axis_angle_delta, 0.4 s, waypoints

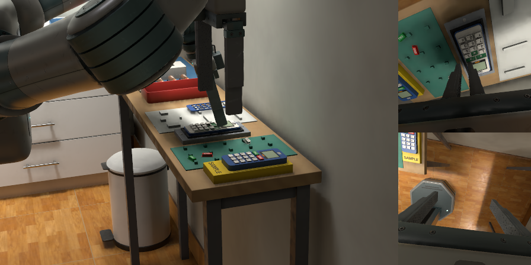R 417 -363 255, 0 0 -100, 0 -100 0, 128. L 576 101 47, 25 -5 -97, 20 98 0, 16. Camera 93 -1325 555, 27 90 -34, 95 -30 -3

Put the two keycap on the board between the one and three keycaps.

right position: 0.0 0.0 0.0; rotation: 0.16 0.13 -0.98 0.1
left position: 3.4 -5.2 -0.6; rotation: 0.02 -0.01 -1.00 35.9
